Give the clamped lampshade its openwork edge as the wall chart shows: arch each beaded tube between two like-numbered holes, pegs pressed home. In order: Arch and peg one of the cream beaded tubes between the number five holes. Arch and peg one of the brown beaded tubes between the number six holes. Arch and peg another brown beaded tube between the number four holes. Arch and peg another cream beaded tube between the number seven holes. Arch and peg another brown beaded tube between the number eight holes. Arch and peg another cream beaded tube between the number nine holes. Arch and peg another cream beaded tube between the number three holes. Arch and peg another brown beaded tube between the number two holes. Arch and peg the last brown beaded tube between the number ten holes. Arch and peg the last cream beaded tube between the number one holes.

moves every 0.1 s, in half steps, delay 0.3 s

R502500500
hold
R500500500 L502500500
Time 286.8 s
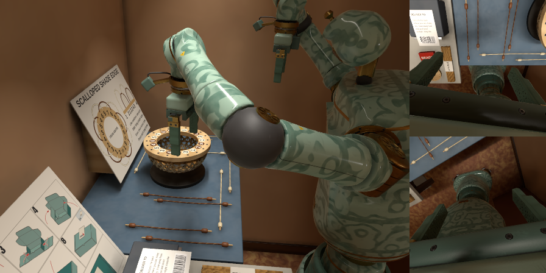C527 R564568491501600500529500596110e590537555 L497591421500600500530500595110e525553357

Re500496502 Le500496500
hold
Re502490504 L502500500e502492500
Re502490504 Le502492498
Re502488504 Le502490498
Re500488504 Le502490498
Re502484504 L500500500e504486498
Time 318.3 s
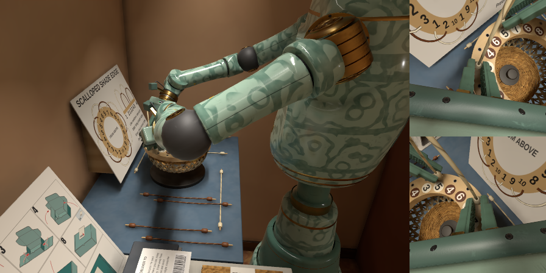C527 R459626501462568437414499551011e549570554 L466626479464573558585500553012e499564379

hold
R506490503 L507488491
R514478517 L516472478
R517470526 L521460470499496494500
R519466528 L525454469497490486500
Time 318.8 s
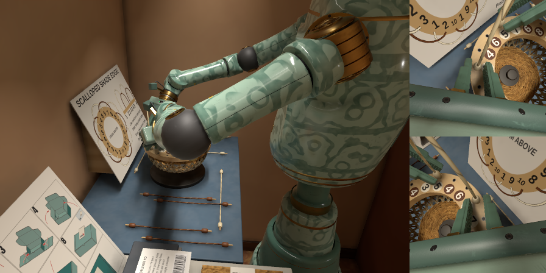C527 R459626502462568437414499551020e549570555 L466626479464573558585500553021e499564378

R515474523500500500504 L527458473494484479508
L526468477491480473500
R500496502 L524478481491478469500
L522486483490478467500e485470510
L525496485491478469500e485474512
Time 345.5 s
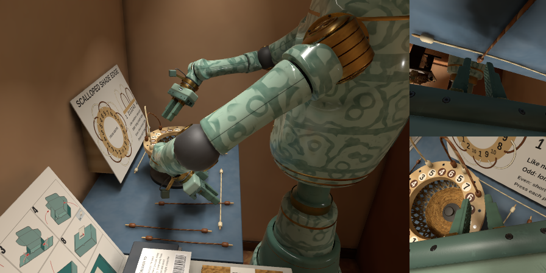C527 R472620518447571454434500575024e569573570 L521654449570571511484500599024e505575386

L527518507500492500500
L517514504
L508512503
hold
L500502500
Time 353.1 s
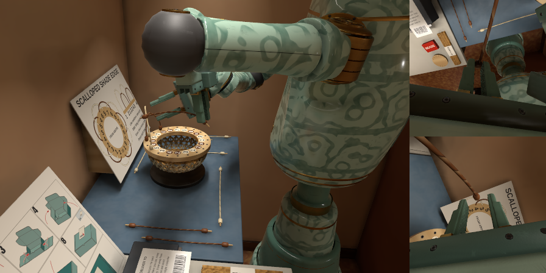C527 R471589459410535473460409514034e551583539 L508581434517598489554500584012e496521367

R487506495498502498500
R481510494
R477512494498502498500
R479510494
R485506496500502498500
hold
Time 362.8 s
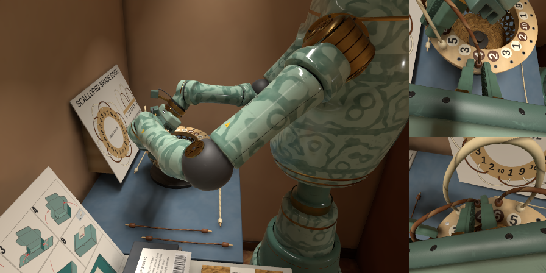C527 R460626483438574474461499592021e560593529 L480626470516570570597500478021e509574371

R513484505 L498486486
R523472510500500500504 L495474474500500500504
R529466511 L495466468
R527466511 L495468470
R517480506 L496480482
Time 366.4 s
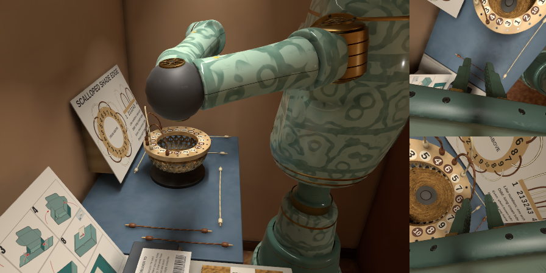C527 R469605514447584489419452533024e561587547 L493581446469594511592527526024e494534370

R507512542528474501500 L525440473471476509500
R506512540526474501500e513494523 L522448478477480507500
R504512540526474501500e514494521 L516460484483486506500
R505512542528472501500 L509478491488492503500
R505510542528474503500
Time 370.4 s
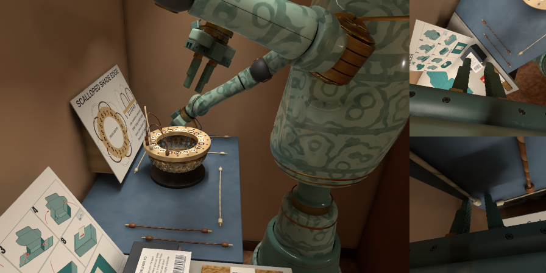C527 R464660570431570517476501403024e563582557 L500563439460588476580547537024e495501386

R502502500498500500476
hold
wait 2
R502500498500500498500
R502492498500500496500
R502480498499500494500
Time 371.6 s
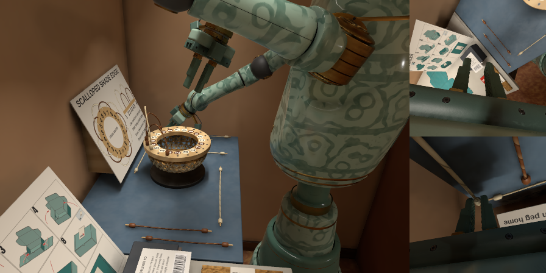C527 R464654570437576516476500403012e564578562 L500563439460588476580547537024e495501386

R510428497490500465500
R511428491490502465500
R513430487490504467500
R514432478491508471500
R515434470489512475500
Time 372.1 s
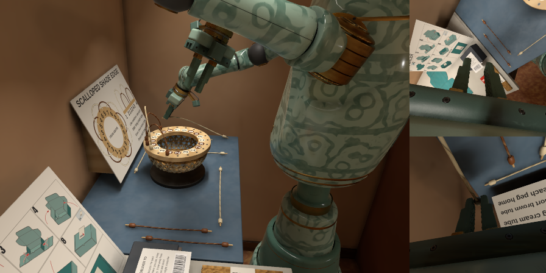C527 R467636569460591510475500403012e559566568 L500563439460588476580547537024e495501386

R516438460490518479500
R517438450490524483500
R518442442493528489500
R519444438493530491500
R521446433491534493500
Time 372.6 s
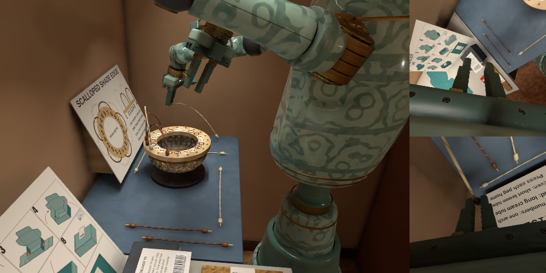C527 R471619560480598506461497408012e554558569 L500563439460588476580547537024e495501386

R521446429491534493500
R521446429491534493500
R521446429491534491500
R521446429491534491500
R519446430491534493500
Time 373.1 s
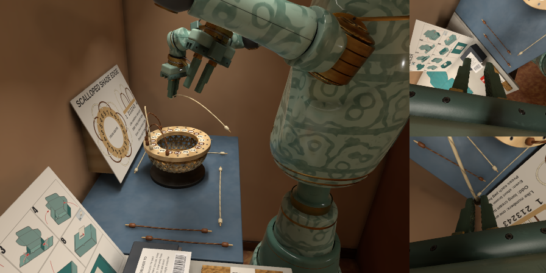C527 R476605543487599504436495423012e551551569 L500563439460588476580547537024e495501386

R519446430493534493500
R521444429493534493500
R521444429491534493500
R521446429491534493500
R520446427491534493500
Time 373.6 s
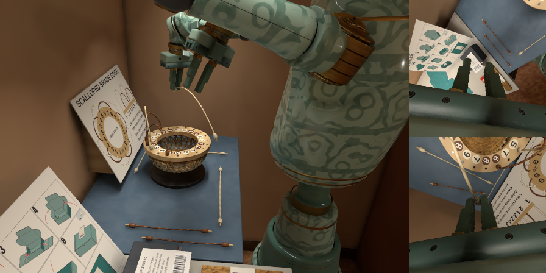C527 R481591524493600501415495448012e545542566 L500563439460588476580547537024e495501386

R521446429491534493500
R519448434493532493500
R517452438493530493500
R514458446493526495500
R513466456493520495500 L502498500500500500540
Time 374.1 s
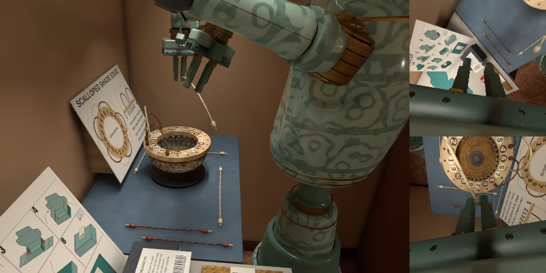C527 R486577506498600495403497477012e539530560 L500563439460588476580547537024e495501386

R510474467496516496500 L502498500500500500540
R507480475498512498500 L502500500500500500540
R504488485498506498500 L502500500500500500532
hold
hold
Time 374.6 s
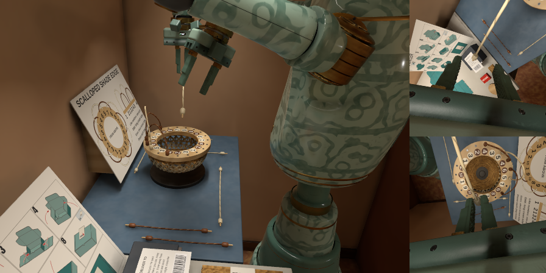C527 R489568495500600492400500495012e536522555 L500563439460588476580547537064e495501386

hold
hold
hold
hold
hold
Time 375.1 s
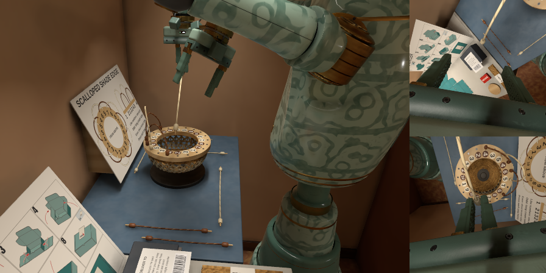C527 R489568495500600491400500496012e536522555 L500563439460588476580547537086e495501386

hold
hold
hold
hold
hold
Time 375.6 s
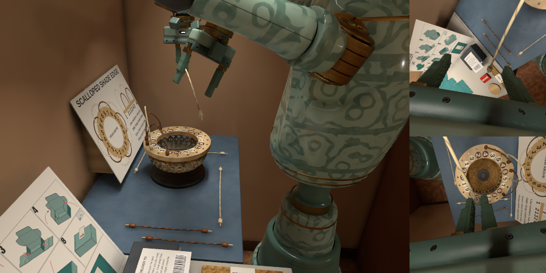C527 R489568495500600491400500496012e536522555 L500563439460588476580547537086e495501386

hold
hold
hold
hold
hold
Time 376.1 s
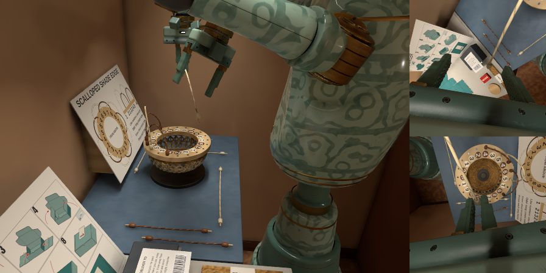C527 R489568495500600491400500496012e536522555 L500563439460588476580547537086e495501386

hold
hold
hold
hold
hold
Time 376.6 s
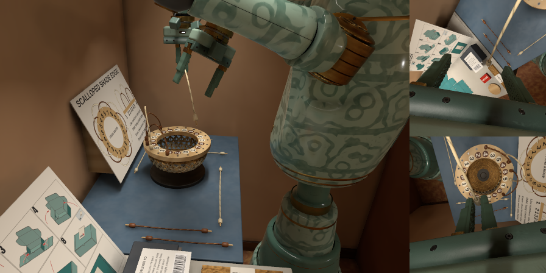C527 R489568495500600491400500496012e536522555 L500563439460588476580547537086e495501386

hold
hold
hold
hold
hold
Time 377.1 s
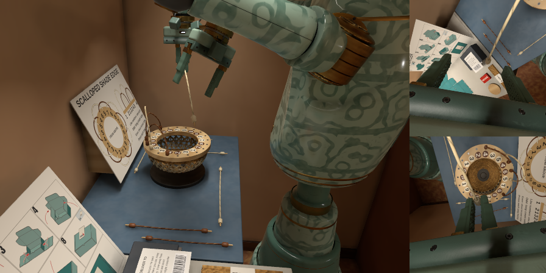C527 R489568495500600491400500496012e536522555 L500563439460588476580547537086e495501386

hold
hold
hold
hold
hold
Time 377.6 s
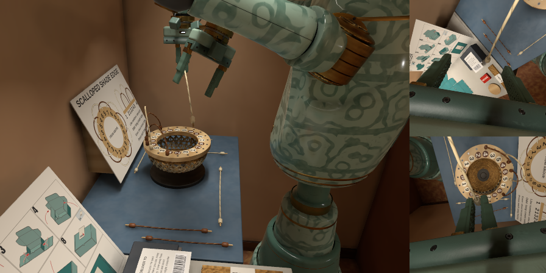C527 R489568495500600491400500496012e536522555 L500563439460588476580547537086e495501386

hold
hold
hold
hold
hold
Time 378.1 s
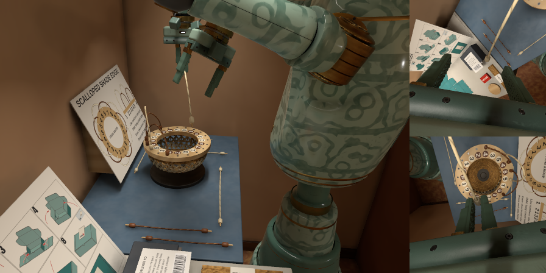C527 R489568495500600491400500496012e536522555 L500563439460588476580547537086e495501386

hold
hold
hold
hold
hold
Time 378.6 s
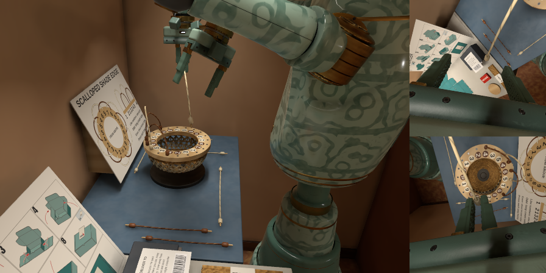C527 R489568495500600491400500496012e536522555 L500563439460588476580547537086e495501386

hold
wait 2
L503524494502492500460
L505550487504484500460
L504560485504482500460
L507554487504484500484e488540499
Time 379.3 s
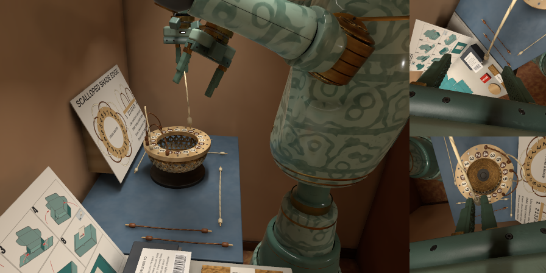C527 R489568495500600491400500496012e536522555 L500563438460588475580547537086e494502386

L505532493504490500500
L504512498
hold
hold
L500498500
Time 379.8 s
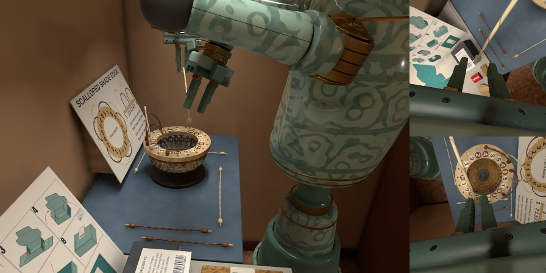C527 R489568495500600491400500496012e536522555 L501576436464589474575545549034e492510386

hold
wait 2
L498506496
L493512495500500502500
L491520493502502502500
L491522493502504500500
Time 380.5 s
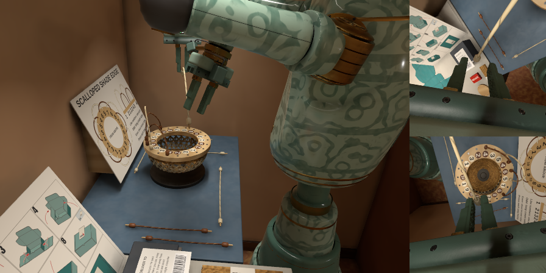C527 R489568495500600491400500496011e536522555 L501576436464589474575545549034e492510385

L491520493502504500500
L493514495
L498508498
hold
L500500500
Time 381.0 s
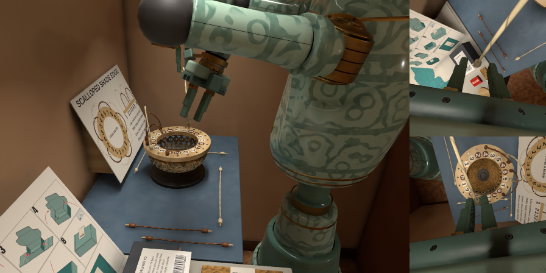C527 R489568494500600491400500496011e536522555 L498581434463590476575544548034e491516382

L500500500500500502466
hold
hold
hold
R502502502 L500500502502500500500
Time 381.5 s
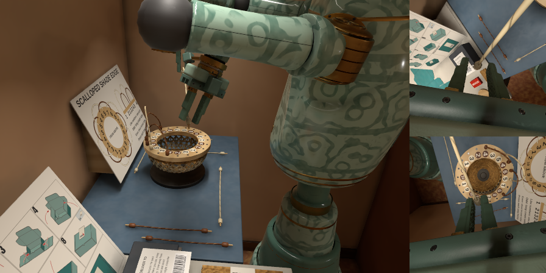C527 R489568495500600491400500496011e536522555 L498582434462589476575545548012e491516382

R501512510496500498500 L492506517506500503500
R500524520490500497500 L482516536513498507500
R499540532481500496500 L468528562521494512500
R499552542477500494500 L460534581528492515500e489562529
R497560547473500495500 L458540591532492517500
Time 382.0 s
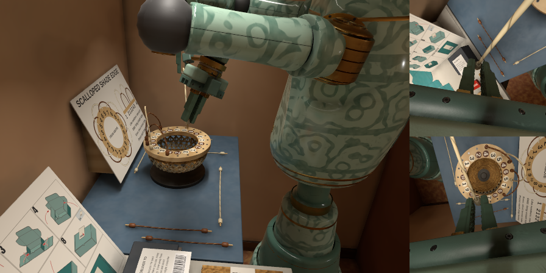C527 R489570496502599488400501496011e537525557 L496584437461590480574544551011e491519383

R497560547474500497500 L456540593534494516500
R495560545474500497500 L458540593536494514500
R493562545474498497500 L460542597536492514500
R491562545472498499500 L464542596536492512500
R489562545472500501500 L466542598537494510500
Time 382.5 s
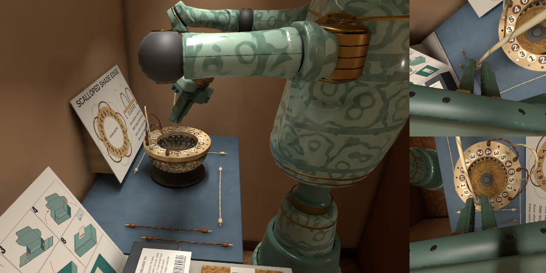C527 R488586508506593464400505494011e546542567 L485594461450587501564536568011e489536393

R487562544474500501500 L468540598539494510500
R484562542474500501500 L468540596539494508500
R482562538474500503500 L470542594537494506500
R484564534476500505500 L468542590535494506500
R488562517482500504500 L462546579527496505500
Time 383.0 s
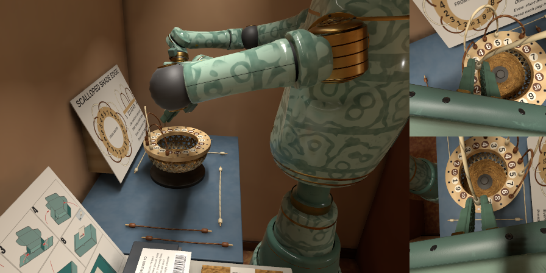C527 R485603520508580441400504492011e552556568 L475606487443579523555516582011e492552404

R494556499488500503500 L457548565518498502500e517524546
R498544484494500503500 L459540545512500501500e512512539
R500530480 L465528526506500501500
R500514486500500500500 L481516510
hold
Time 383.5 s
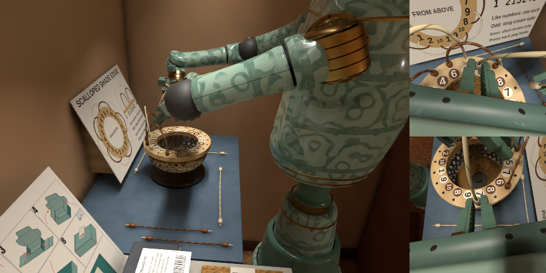C527 R482618523506571429400500491011e551565561 L465618507440571536551500586011e497561416

L500500500
hold
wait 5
R502502498496500498500 L504502504500500498500
R502506498493500495500 L509504509500500496500
R502508498 L507508507
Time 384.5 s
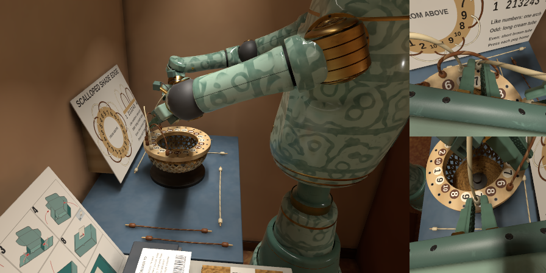C527 R482620522506570429400500491011e550566560 L462620508439571537551500586011e498562418

R500508498 L502510502
R500510500 L502510500
R500510500 L502508500
R502508500 L502508500
R502508500 L502508500
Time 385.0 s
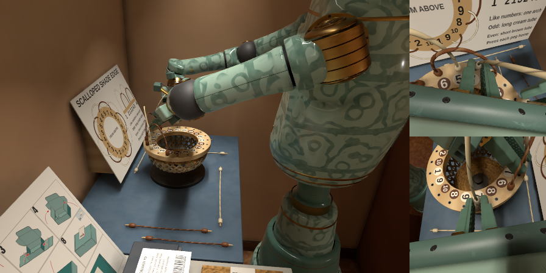C527 R482622521508568427400502491011e549567557 L463622509441572536551499586011e499563420

hold
hold
hold
R502506498 L500506500
R502510498 L500510500
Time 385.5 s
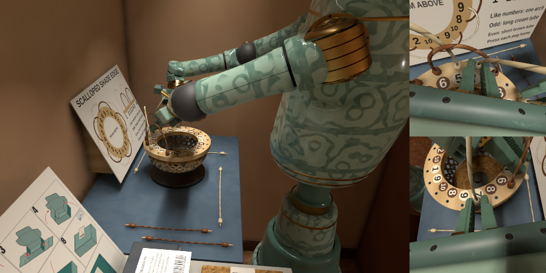C527 R482624521507568427400501491012e548567556 L463624509440571536551499586011e500564420

R502512498 L500514500
R502514500 L500514500
R502514500 L502514500
R502514500 L502514500
R502514498
hold
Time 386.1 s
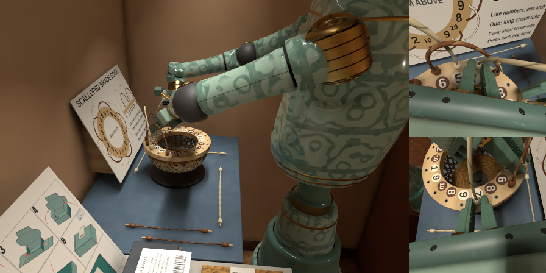C527 R482625521507568427400501491012e548567555 L463625509440571537551499586011e500565420

R502502500 L500502500
R502500500 L500498500
R502498500
hold
hold
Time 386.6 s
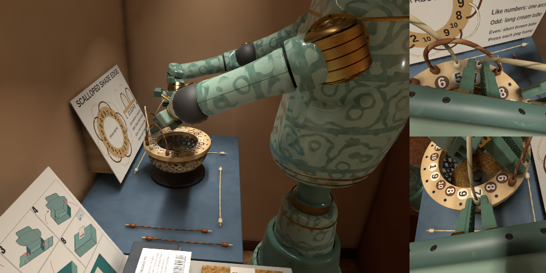C527 R482626521507568427400501491012e548568555 L463626509441572536551499586011e500565420

hold
hold
L502496500
hold
hold
R502498500500500500510 L502496500500500500510
R502498500500500500508 L502496500500500500509
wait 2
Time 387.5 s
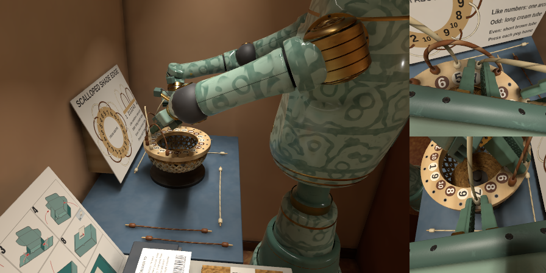C527 R482626521507568427400502491012e548568555 L463626509441572536551499586013e500565420

R499492508 L507492493
R497478525 L520474484e488488479
R496472535504496504500 L531454470496502504500e482480468
R496478537509490509500 L535440454489504509500e479476458
R497490530514486517504 L530436442483508514504e479474456
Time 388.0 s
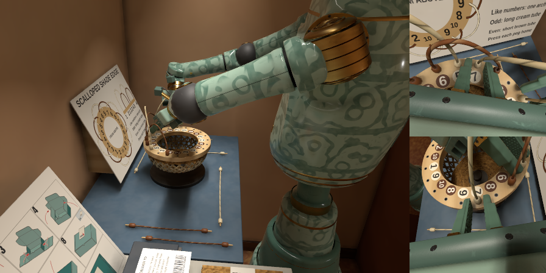C527 R482624524508568427400502491020e548567556 L465623508441572536551499586020e499564418

R496506523518482520500 L523442433476510519500e481474456
R496516517522480522500 L518454428472510521500e486476459
R496518515523482524500 L516470428472510521500e490482461
R496518515523482524500 L516480426472512523500e492486461
R495518513521480524500 L518488428472512523500e496492462
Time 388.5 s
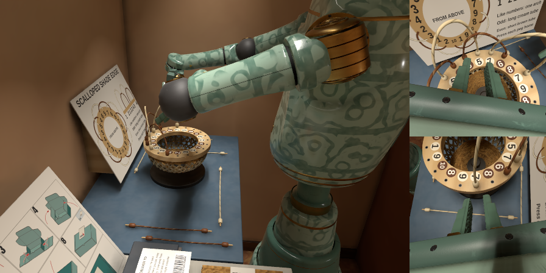C527 R481623531506578438403490477020e548564559 L473608492433568530557520580024e494557406

R496518515523480524500 L516492426472510523500e498496464
R496518515523480524500 L516498426472510521500e500498464
R496518515523480524500e516500516 L518502426472510521500e504504463
R494516515521482524500 L518502428472510523500e506506463
R494516515521482524500 L518508428470512523500
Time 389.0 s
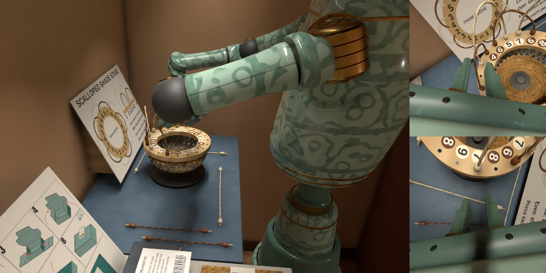C527 R479628535498590456414476456024e552565563 L477605473423560522558550565024e493555395

R494516515523480524500 L518514428470512523500
R493514513523480524500 L518518428472512523500
R493514513523480524500 L518522428472512523500e512512464
R493514513523480524500 L519534430472510523500
R494516515523480524500 L519548432474510523500e526536459
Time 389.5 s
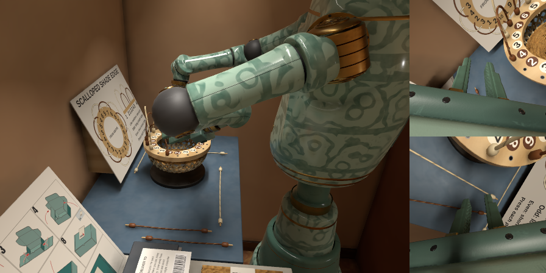C527 R477633539484595473430470435024e557566566 L482608453414547518550575542024e495557384

R492514515521482524500 L517552438476510519500e535544452
R493514513521482524500 L514548448479508514500e535540456
R493512513520480522500 L510532467487506509500e525526471
R493512513522480522500 L506514485
R491512513523482524500
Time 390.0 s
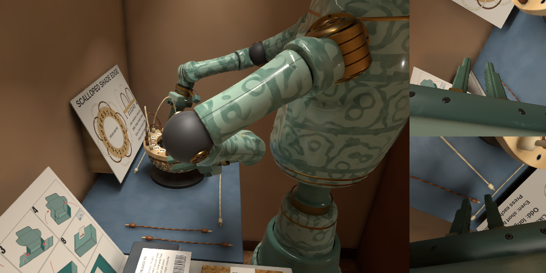C527 R475637543467594488450472418024e562569568 L486619437408535517538590519024e502565374

R491512513521480526500
R493514513521480524500 L500500500
R493512513523480524500
R493512511523482524500
R493510511521482524500
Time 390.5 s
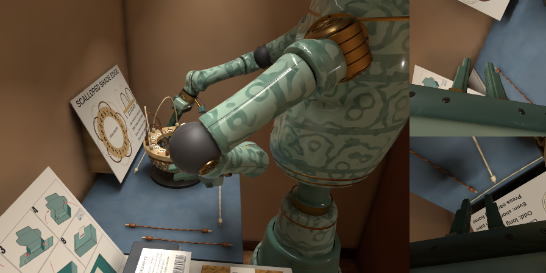C527 R473641547449586498472482406024e567572570 L487621435407534518536592517024e503567372

R491516511520482522500
R491526511518484520500
R489534507514488517500
R488542503507492509500
R490534501
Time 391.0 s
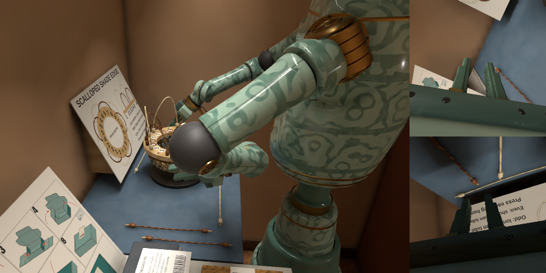C527 R470646550433574503491497400024e572577569 L487621435407534518537592517024e503567372

R498518500
R502504500 L500500500500500502500
hold
hold
hold
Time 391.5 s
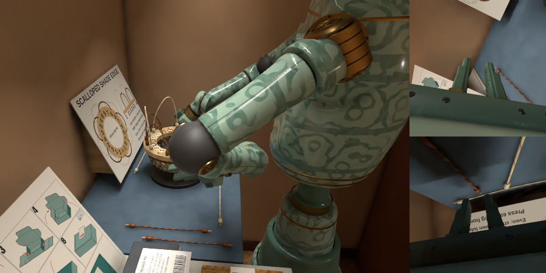C527 R468652550430571503495500400024e570580565 L486621435407533518536592517024e503567372

R492506499 L502498500
R484512500 L502498500
R476520499500498500500
R470524499
R472524497500498500500
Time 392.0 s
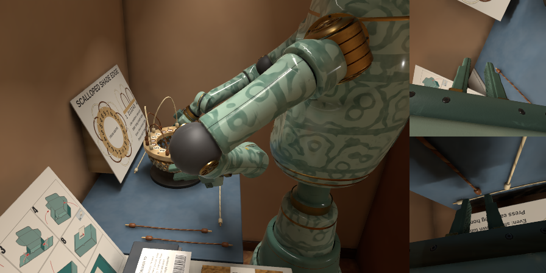C527 R467654550430571503495500400024e568580563 L487621435407533518536592517024e504567372

R482522498
R492518499
R498512498
R500506500
hold
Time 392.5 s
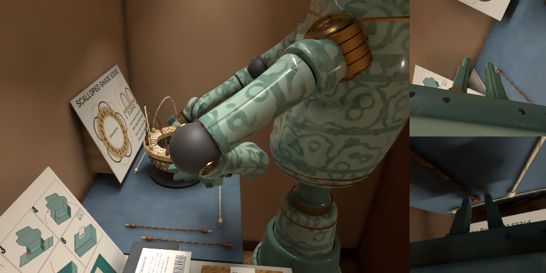C527 R461660550429571502497500400024e560580556 L487621435407533518536592517024e504567372

hold
R500506500500500500476
hold
hold
hold
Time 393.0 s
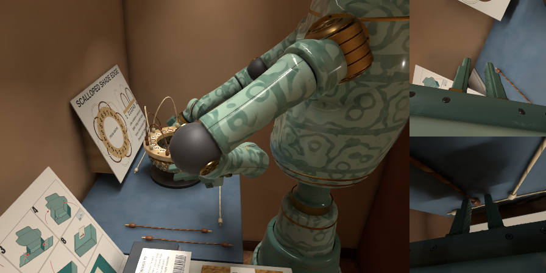C527 R461660551429570503496501400012e560581555 L487621435407533518536592517024e504567372

R500500496500498496500
R502492496499498494500
R502482498499500490500
R504474500498500486500
R506468499498500480500
